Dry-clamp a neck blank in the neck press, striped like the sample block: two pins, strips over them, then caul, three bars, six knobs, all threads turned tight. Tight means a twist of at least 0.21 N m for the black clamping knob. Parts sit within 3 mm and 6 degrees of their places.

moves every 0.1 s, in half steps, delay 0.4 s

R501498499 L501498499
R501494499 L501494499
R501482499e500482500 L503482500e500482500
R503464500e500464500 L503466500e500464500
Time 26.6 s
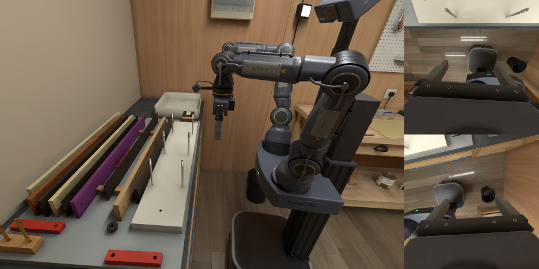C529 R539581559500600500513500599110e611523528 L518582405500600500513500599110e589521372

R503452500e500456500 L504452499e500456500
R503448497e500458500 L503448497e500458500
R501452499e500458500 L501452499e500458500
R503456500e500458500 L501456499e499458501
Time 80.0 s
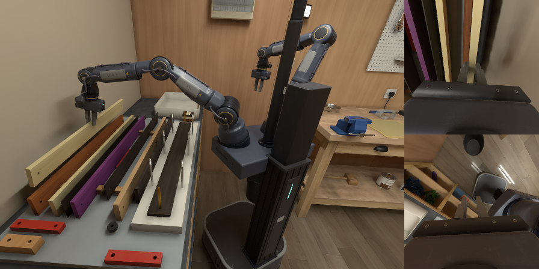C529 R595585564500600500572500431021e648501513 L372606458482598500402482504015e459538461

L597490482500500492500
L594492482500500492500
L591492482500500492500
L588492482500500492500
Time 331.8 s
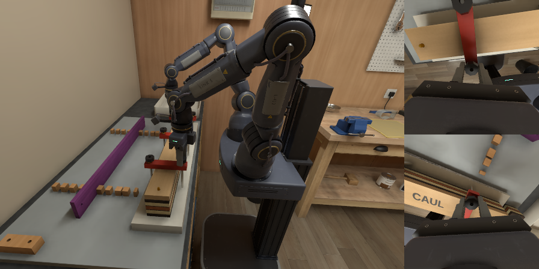C529 R462606500500600500468500595029e527505516 L486606389500600501534499594031e544502361

R504498499500620500500 L504498496500620500500
R504498499500618500500 L503498497499618501500
R504498499500620500500 L503498497499620501500
R504498499500620500500e498496466 L501498496500622500500
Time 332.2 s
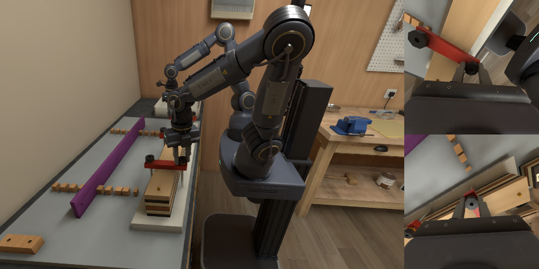C529 R462606500500600500564500577029e527504510 L486606389500600501598499520031e544502360

R503498497500618500500 L501498496500620500500
R503498497500618500500 L501498496499618501500
R503498497500620500500 L500498497499620501500
R503498497500620500500 L500498497500620500500
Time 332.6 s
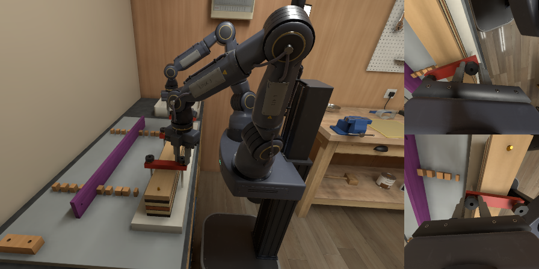C529 R462606500500600500600500509029e527503506 L487606389500600500584500445031e544502360

R501498499500592500512 L500498497500592500511e496504490
R501498499500546500500 L501498499500546500500
hold
hold
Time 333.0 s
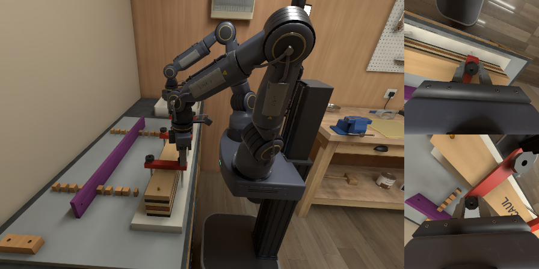C529 R462606500500600500569500428029e526502499 L487606389500600500509500400031e544503360

hold
hold
R503500500500472500500 L503498500499474501500
R503500500500426500500 L503498500499426501500
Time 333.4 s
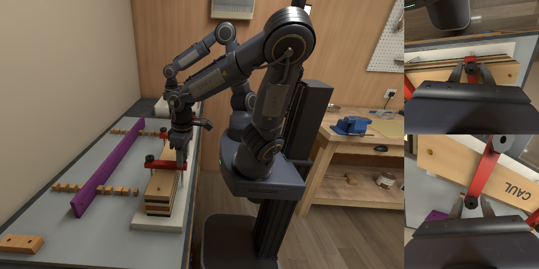C529 R462606500500600500543500410041e526502495 L487606389500600500478500402042e544503358

R503498503500394500500 L501500501500392500500
R501498501500382500500 L501500501500382500500
R503498500499382501500 L501498501500382500500
R503500500499384501500 L503498500500384503500
R503500500500382500500 L503498500499382501500
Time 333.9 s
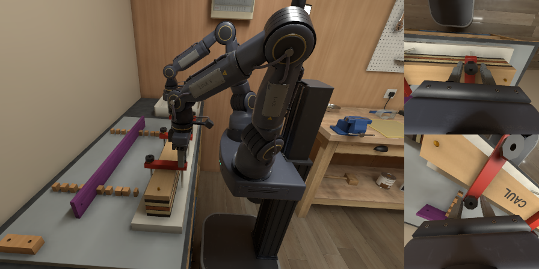C529 R462606500500600500573500432041e526502499 L487606389500600500515499401042e544503359

R501498501500382500500 L503500500500380500500
R501498501500380500500 L500500500500380500500
R503498500500382500500 L503498500500382500500
R503498500500382500500 L503498500500382500500
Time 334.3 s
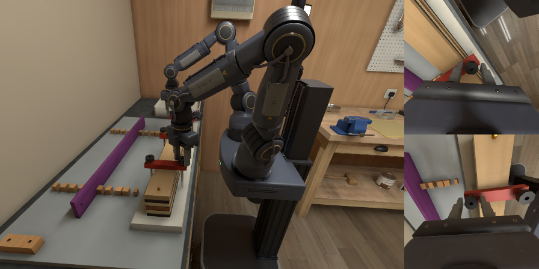C529 R462606500500600500600500503041e527503505 L487606389500600500580500440042e544503360

R503498500500382500500 L503500500500382500500
R501500499500382500500 L501500501500382500500
R501500499500382500500 L501498501500382500500
R501500501500380500500 L501498499499380501500
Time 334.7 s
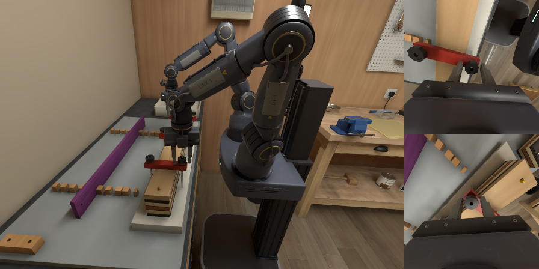C529 R462606500500600500550500587041e527504511 L487606389500600500593500537042e544502361

R501498501500382500500 L503498500499380501500
R503498500500382500500 L501500501501380501500
R503498500500380500500 L500500500501380501500
R503500500500380500500 L503498500500382500500
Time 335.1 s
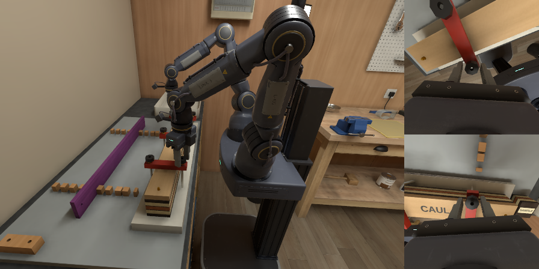C529 R462606500500600500474500597041e526505515 L487606389501600500540499592042e544502361

R503500500500382500500 L503498500500382500500
R503498500500380500500 L503498500500380500500
R503498500499380501500 L503500500500380500500
R500500500499384501500 L503500500499382501500
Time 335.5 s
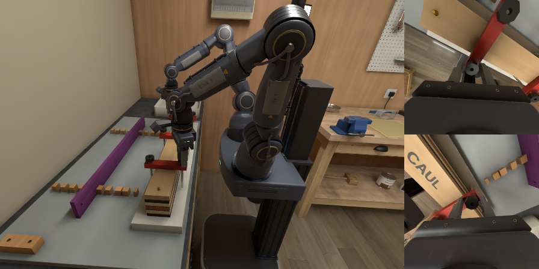C529 R462606500500600500405500530041e526507520 L486606389500600500444500583042e544502362

R501500501500382500500 L503500500499380501500
R503498500500380500500 L500498500501380501500
R503498500500380500500 L500498500501382501500
R503498500500406500500 L503498500500408500500
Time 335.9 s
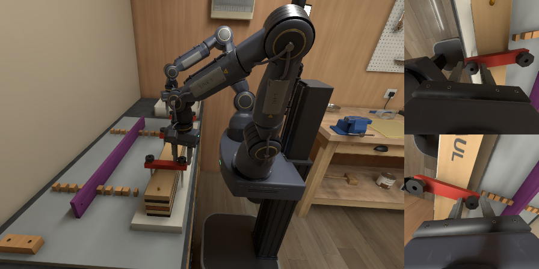C529 R462606500500600500412500453041e526508523 L487606389500600500402500518042e544501362

R501498499500454500500 L503498500500454500500
hold
hold
hold
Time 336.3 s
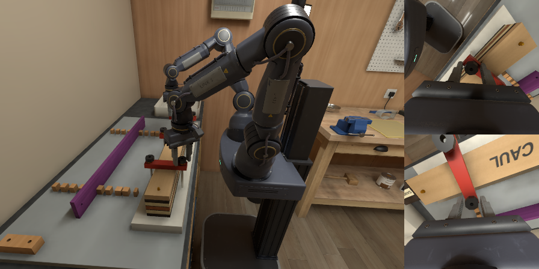C529 R462606500500600500490500400041e526510527 L487606389500600500430500428042e544501363

R503500500499502501460 L503500500499500501460
L503500500500500500460
R501498501500500500500 L503498500500500500460
hold
L501500499500500500470
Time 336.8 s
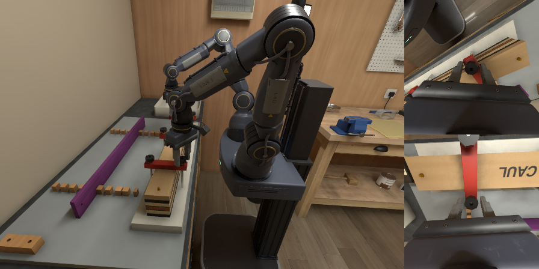C529 R462606500500600500501500400041e526511527 L487606389500600500439500421042e545501363

R503500500
R503500500500526500500 L501500499500528500500
R503500500500574500500 L501500499500576500500
R503500500500606500500 L501500499500606500500
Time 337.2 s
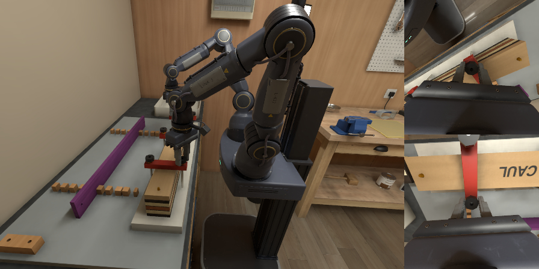C529 R462606500500600500501500400031e526511527 L487606389500600500439500421029e545501363

R503500500500620500500 L501500499500618500500
R503500500500618500500 L503500500500618500500
R503500500500620500500 L503500500500620500500
R503500500500618500500 L503500500500620500500
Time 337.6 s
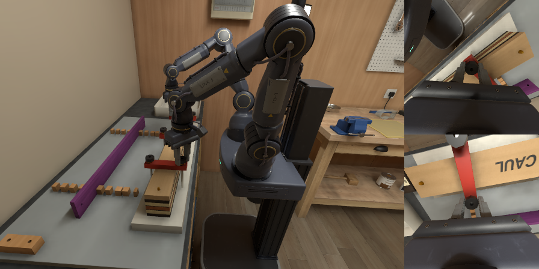C529 R462606500500600500476500403031e526510526 L487606389500600500421500439029e545501363

R503500500500620500500 L503500500500622500500
R503500500500620500500 L503500500500620500500
R503500500500618500500 L503500500500618500500e497504491
R503500500500618500500 L504500499500616500500
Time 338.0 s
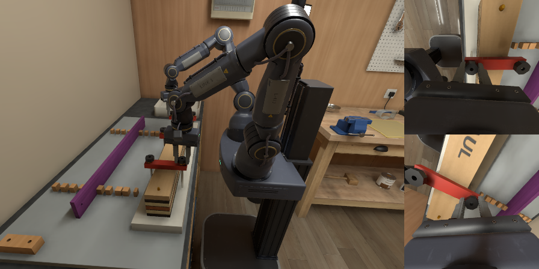C529 R462606500500600500409500458031e526508522 L486606389500600500403500523029e545501362

R503500500500618500500 L504500499500616500500
R503500500500618500500 L504500499500618500500
R503500500500620500500 L504500499500620500500
R504500499500618500500 L504500499500618500500
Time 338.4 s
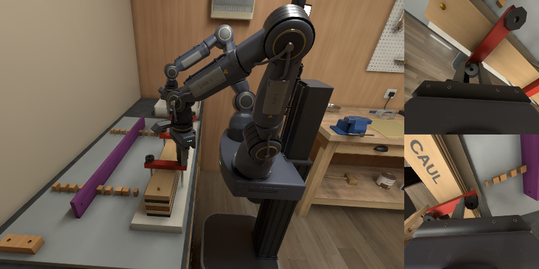C529 R462606500500600500411500545031e527506519 L486606389500600501459499591029e544502361

R504500499500616500500 L504500499500618500500
R504500499500618500500 L503500497500618500500
R504500499500618500500 L503500497500618500500
R504500499500618500500 L503500497500618500500
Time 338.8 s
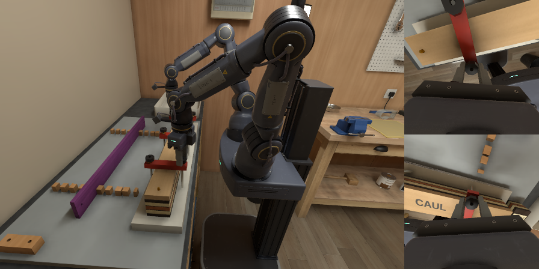C529 R462606500500600500481500598031e527505514 L486606389500600501546499589029e544502361

R504500499500618500500 L503500497500618500500
R504500499500618500500 L503500497500618500500
R504500499500618500500 L503500497500618500500
R504500499500618500500 L503500497500620500500
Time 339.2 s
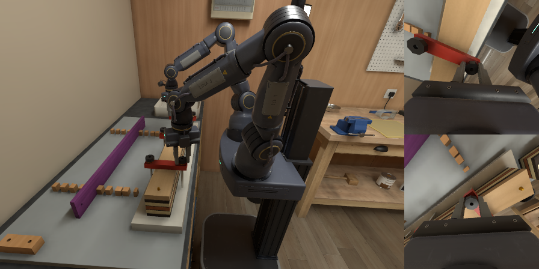C529 R462606500500600500564500576031e527504510 L486606389500600500598500520029e544502360

R504500499500620500500 L503500497500620500500
R503500497500618500500 L503500497500618500500
R503500497500620500500 L501500499500620500500
R501500499500592500510 L501500499499594501512
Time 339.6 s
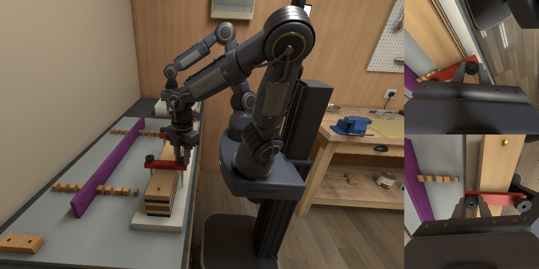C529 R462606500500600500600500498031e526503505 L487606389500600500577500437029e544503360

R501500499500544500500 L501500499499546501500
hold
hold
R503500500500500500500
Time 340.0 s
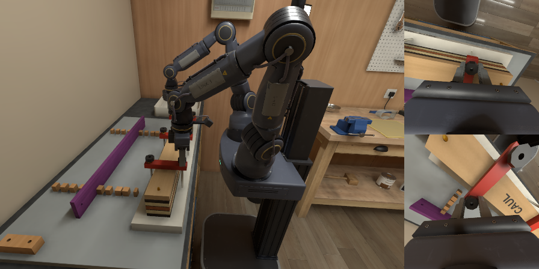C529 R462606500500600500561500420031e526502498 L487606389500600500498500400029e544503359

hold
R503498500500474500500 L503498500500474500500
R503498500500426500500 L503498500500426500500
R501498501499392501500 L501498501500392500500
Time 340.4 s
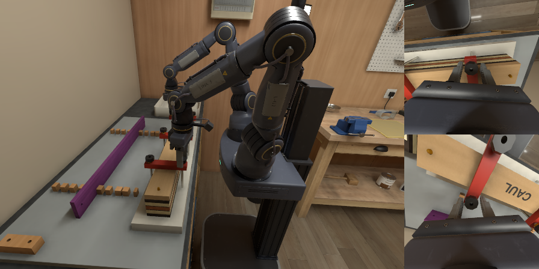C529 R462606500500600500544500410041e526502496 L487606389500600500478500402041e544503359

R501500501499384501500 L501498501500384500500
R501498501500382500500 L503500500500382500500
R501498499500382500500 L503500500500382500500
R501498499500380500500 L501498501500380500500
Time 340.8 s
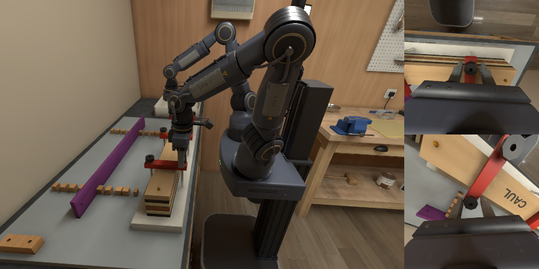C529 R462606500500600500573500432041e526502500 L487606389500600500515500401041e544503360

R503500500500380500500 L501498501499380501500
R503500500500384500500 L503500500499382501500
R503498500500380500500 L503500500500380500500
R503498500500380500500 L501498501500380500500
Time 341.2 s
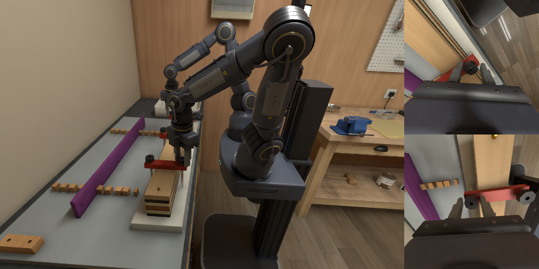C529 R462606500500600500600500503041e526503505 L487606389500600500580500440041e544502360

R501500501500382500500 L500498500500380500500
R501500501500382500500 L501500499500382500500
R503498500500382500500 L503500500501382501500
R503498500500380500500 L503498500501380501500
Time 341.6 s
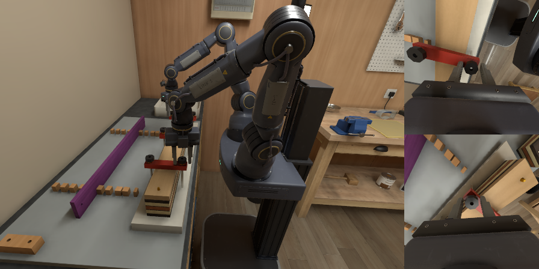C529 R462606500500600500560500580041e526504510 L487606389500600500597500526041e544502361

R503498500500382500500 L503498500500382500500
R501500499500382500500 L503498500500380500500
R501500501500380500500 L503500500500380500500
R503498500500382500500 L503500500500382500500
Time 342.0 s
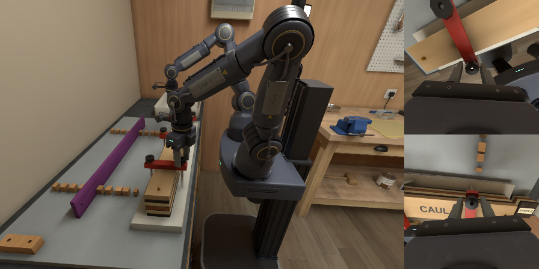C529 R462606500500600500464500593041e527506516 L487606389500600501529499596041e544502362

R503498500500382500500 L501500501500382500500
R503500500500380500500 L500498500500380500500e497502494
R503500500500382500500 L501498499500382500500
R500498500500382500500 L503500500500382500500
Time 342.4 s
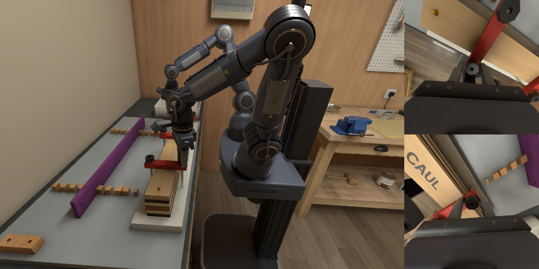C529 R462606500500600500408500540041e526507519 L487606389500600500453500588041e545502362

R501498499500380500500 L504498501499380501500
R501500501500380500500 L503498500499380501500
R503500500500384500500 L501500499501384501500
R503498500500410500500 L500500500501410501500
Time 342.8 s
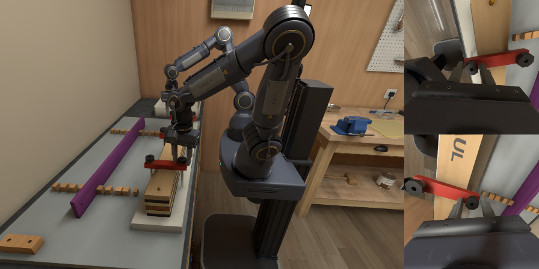C529 R462606500500600500411500454041e526508523 L486606389500600500402500519041e544502362

R503498500500454500500 L503498500500454500500
L503498500
hold
hold
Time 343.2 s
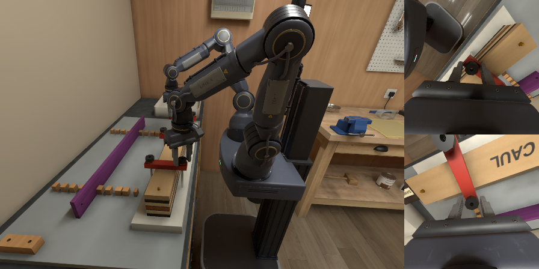C529 R462606500500600500481501402041e525510527 L487606389500600500424500435041e544502362

R501498499499500501460 L503500500500500500460
hold
R503500500500500500500
hold
hold
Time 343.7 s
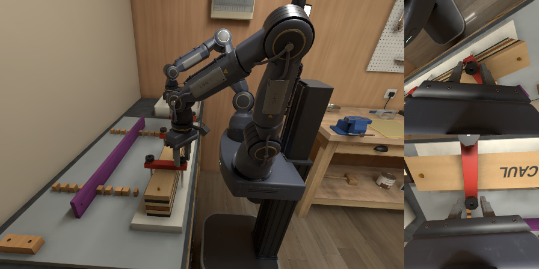C529 R462606500500600500501500400041e526511528 L487606389500600500439500421041e544502362

hold
R501500499500528500500 L501498499500528500500
R501500499500576500500 L501498499500574500500
R503500500500606500500 L501498499500606500500
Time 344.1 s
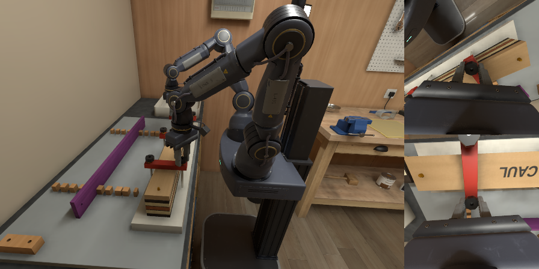C529 R462606500500600500502500400029e526511528 L487606389500600500439500421031e544502362

R503500500500618500500 L501498501500618500500
R503500500500618500500 L503498500500618500500
R503500500500618500500 L503498500500618500500
R503500500500618500500 L503498500500618500500
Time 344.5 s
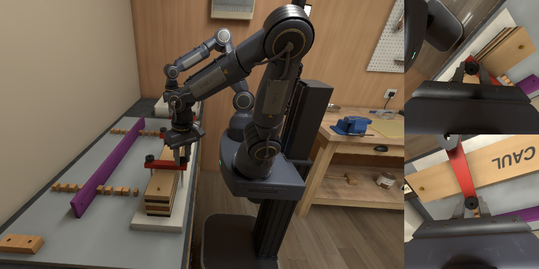C529 R462606500500600500465500406029e526510527 L487606389500600500414500448031e544502362

R503500500500616500500 L503498500500616500500
R503500500500620500500 L503498500500620500500
R503500500500620500500 L503498500500620500500
R504500501500618500500 L504498499500620500500
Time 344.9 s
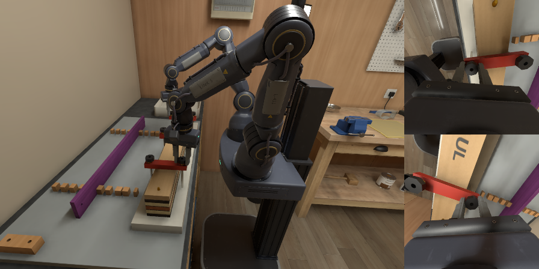C529 R462606500500600500405500468029e526508523 L486606389500600500406500534031e544502362

R504500501500618500500 L504498499500618500500
R504500501500620500500 L504498499499620499500
R503500500500620500500 L504498499499620499500
R504500499500620500500 L504498499499620499500
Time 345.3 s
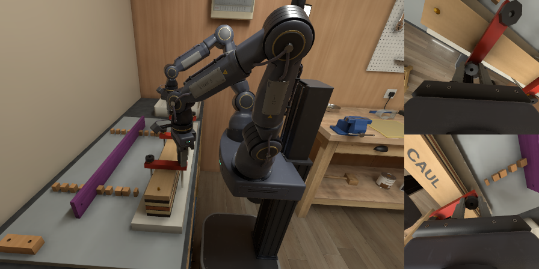C529 R462606500500600500416500554029e526507519 L486606389500600500468500595031e544502362

R504500499500616500500 L504498499499616499500
R504500499499616499500 L504498496499616499500
R504500499499618499500 L504498496500618500500
R504500499500618500500 L503498497500618500500
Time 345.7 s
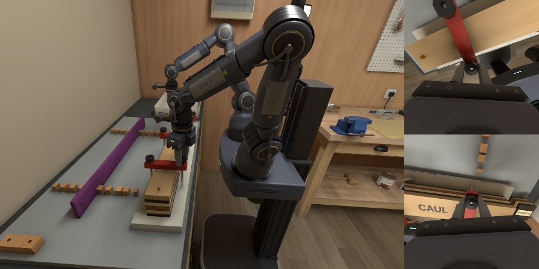C529 R462607500500600500503500600029e527505514 L486607389500600501565500576031e544502361

R504500499500618500500 L503498497499618499500e493504490
R504500499500620500500 L503498497497620500500
R504500499500618500500 L503498497500618500500
R504500499500618500500 L501498496500620500500
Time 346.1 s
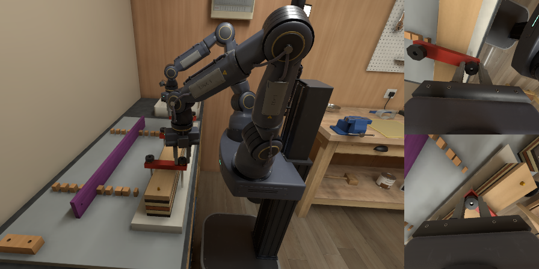C529 R462607500500600500572500569029e527504510 L487607389500600501600500510031e544502361

R504500499500620500500e496496462 L501498496500620500500
R503500497500618500500 L500498497500618500500
R503500497500620500500 L500498497500620500500
R501500499500594500500 L501498499500594500500
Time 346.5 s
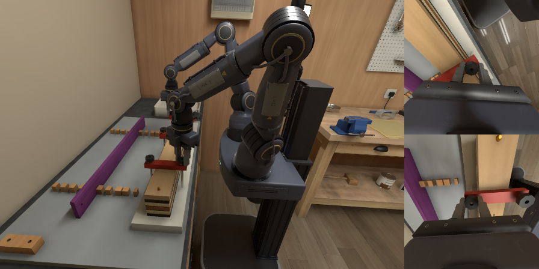C529 R462607500500600500597500475029e526503503 L487607389500600500561500420031e544503359

R501500499500544500500 L501498499500546500500
R501500499500510500500
hold
hold
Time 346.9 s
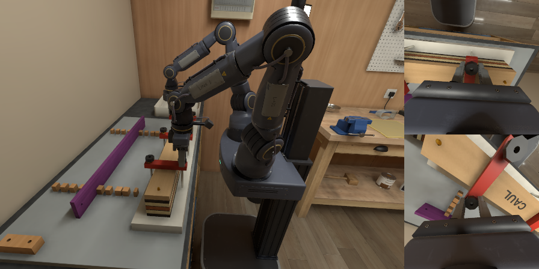C529 R462607500500600500548500412029e526502496 L487607389500600500483500401031e543503359

R501500499500500500512 L501498499500500500510
hold
hold
hold
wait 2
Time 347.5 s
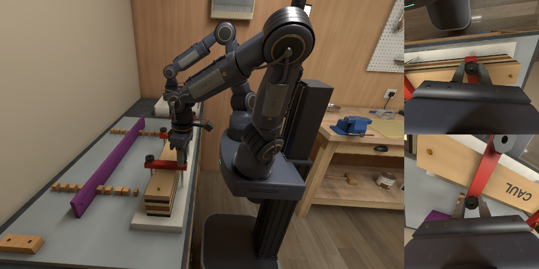C529 R462607500500600500543500410029e526502495 L487607389500600500478500402031e543503358

R504488501500474500500 L501490501499472501500
R504472501500430500500 L501474501499426501500
R504464501500398500500 L501464504500394500500
R507466502500390500500 L500466511500384500500
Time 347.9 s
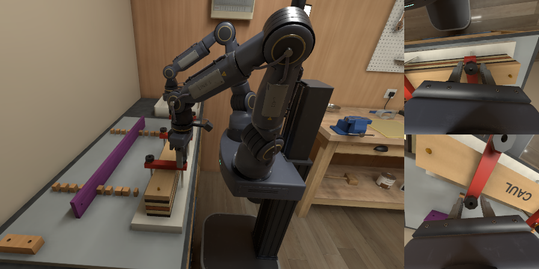C529 R462607500500600500544500410041e525502495 L487607389500600500478500402041e543503358

R508474500500390500500 L491474522500382500500
R514488500500394500500 L485488537500388500500
R520498500500398500500 L478498546500394500500
R523498500500398500500 L475498555500394500500
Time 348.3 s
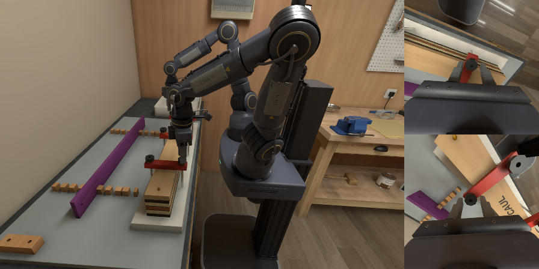C529 R463601500500600500585500447041e528501500 L486601389500600500535500406041e546502360

R527498499500398500500 L472498563501392501500
R528498498500398500500 L469498569500390503500e433514512
R530498499499398499500 L468498570500392500500
R531498501499394499500 L466498574500390500500
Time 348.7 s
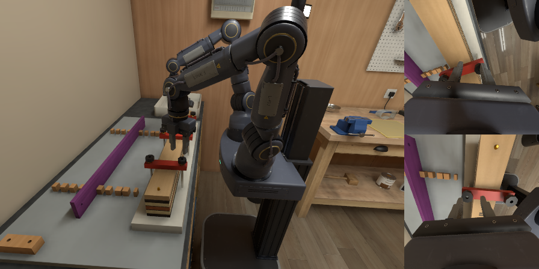C529 R465599500500600500597500523041e533501507 L482599398501600500593499463041e541503360

R533498499500392500500 L465498579501386501500
R535498499500390500500 L466498580501382501500
R537498498500386500500 L465498579501380501500
R535498499500386500500 L465498576500380500500
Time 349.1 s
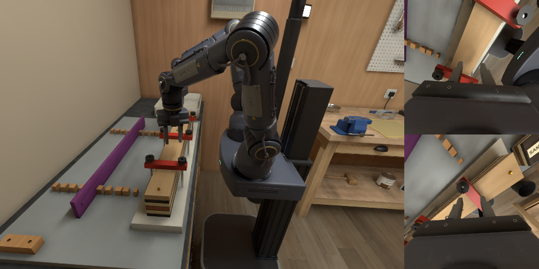C529 R472599500500600499543501590041e539501513 L474599415501600500585500553041e524506365

R534498498500388500500 L468498570501382501500
R533498499500390500500 L473498562501384501500
R534498498500388500500 L476498553501382501500
R531498498500386500500 L484498538501380501500
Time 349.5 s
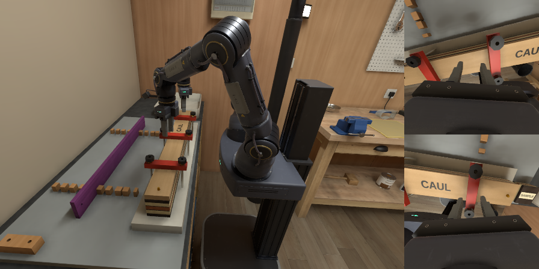C529 R479599499500600499460500592041e545500517 L466598432501600500512500599041e513508379

R530498499500386500500 L491500520501380501500e501498535
R526498498500388500500 L498510507500384500500e504498527
R523498498501388501500 L501524501500382500500
R517498497501388501500 L500532500500382503500
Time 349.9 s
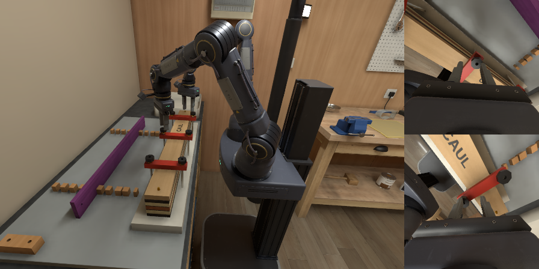C529 R485599499500600499409500542041e550500519 L461598443500600500439500579041e510508389

R511500497500386500500 L501530499500386503500
R507512499500388500500 L503518497500428500500
R503524500500390500500 L501506499500474500500
R501532499500388500500 L501500499
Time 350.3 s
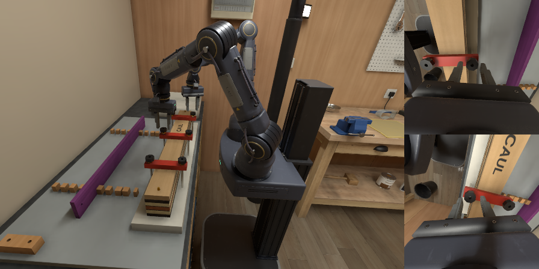C529 R490598499500600500409500459041e554501520 L460602445500600500400500502041e511508396

R501530499500394500500
R501520499500428500500
hold
hold
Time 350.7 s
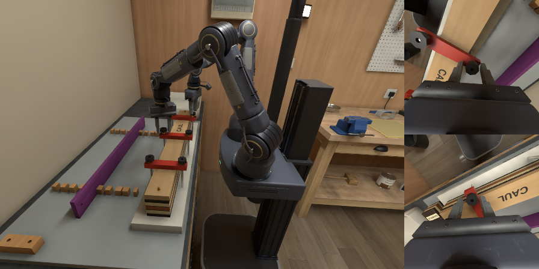C529 R491603499500600500480500402041e553501520 L460606445500600500409500459041e512508402

hold
hold
R503498497500500500460 L501498499500500500460
hold
